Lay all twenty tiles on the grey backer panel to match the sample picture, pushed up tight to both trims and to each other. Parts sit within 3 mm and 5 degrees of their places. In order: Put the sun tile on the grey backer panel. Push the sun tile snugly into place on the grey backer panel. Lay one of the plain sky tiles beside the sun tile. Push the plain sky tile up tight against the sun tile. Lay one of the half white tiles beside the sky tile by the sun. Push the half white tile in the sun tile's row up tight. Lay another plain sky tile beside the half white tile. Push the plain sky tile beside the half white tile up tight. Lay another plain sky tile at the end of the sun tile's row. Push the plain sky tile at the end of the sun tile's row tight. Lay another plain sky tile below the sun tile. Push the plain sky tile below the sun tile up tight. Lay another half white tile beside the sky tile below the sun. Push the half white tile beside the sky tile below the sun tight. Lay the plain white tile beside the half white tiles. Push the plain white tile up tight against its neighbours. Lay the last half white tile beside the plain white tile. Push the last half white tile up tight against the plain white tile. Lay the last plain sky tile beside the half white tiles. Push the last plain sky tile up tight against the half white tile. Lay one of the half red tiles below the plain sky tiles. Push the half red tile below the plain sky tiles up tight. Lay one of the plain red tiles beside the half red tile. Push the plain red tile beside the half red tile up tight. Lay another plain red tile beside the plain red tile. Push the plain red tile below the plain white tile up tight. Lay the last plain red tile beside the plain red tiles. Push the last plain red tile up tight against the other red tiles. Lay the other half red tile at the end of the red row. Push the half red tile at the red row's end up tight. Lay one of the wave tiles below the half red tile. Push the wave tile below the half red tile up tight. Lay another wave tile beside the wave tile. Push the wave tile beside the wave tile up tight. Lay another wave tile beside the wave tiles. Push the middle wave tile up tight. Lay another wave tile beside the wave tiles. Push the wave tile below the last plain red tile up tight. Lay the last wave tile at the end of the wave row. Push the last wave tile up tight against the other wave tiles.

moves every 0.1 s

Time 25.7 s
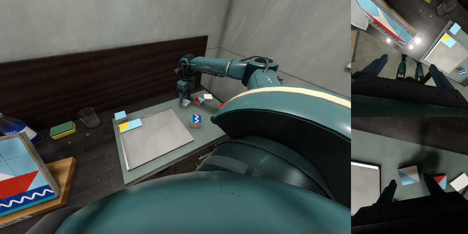C546 R515610394500600500562500579072e570545344 L404533284501600500571500571110e392501214 E455546

hold
hold
hold
R500506500
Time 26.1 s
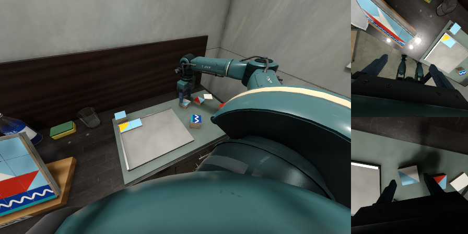C546 R515610394500600500562500578072e570545344 L404533284501600500571500571110e392501214 E455546

R500511500
R500512499
R499511499
R499510500
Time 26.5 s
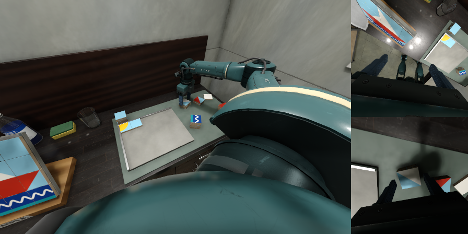C546 R515616393500600500562500578072e570547344 L404533284501600500571500571110e392501214 E455546

R500508501500501500473
R500505500
R500503500
hold
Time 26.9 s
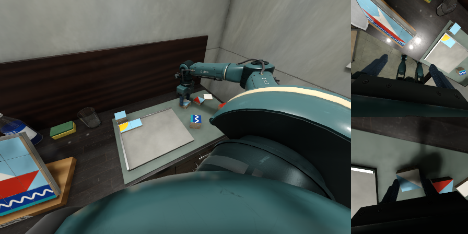C546 R515618394500600500563500578055e569548344 L404533284501600500571500571110e392501214 E455546

hold
hold
R500496500500500500490
R500491499500499500500
R497490498500496500500
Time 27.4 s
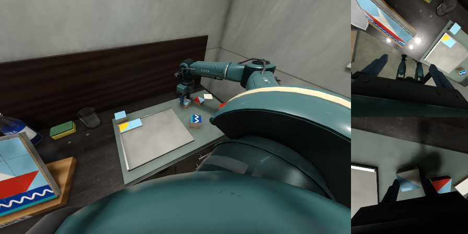C546 R515615393500600500562500579054e570547344 L404533284501600500571500571110e392501214 E455546

R493492496500491500500
R487496492500481500500
R482499488500472500500
R478500485500466500500e493498503
